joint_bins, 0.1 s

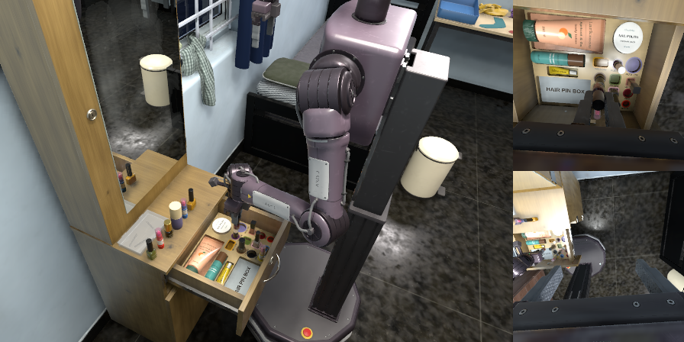R joints 153 44 -130 122 -76 40 158, 391 -209 1242, 0 0 -100, 0 -100 0, 110. L joints -20 18 -19 101 -34 -73 57, 283 155 758, 0 0 -100, 0 -100 0, 17. Torso joints 853. Base. Camera -35 886 1730, 25 -69 -68, -91 -41 8

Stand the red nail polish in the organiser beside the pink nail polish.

128 128 128 128 128 128 128 255 133 132 106 124 145 131 132 28 128 128 128 128
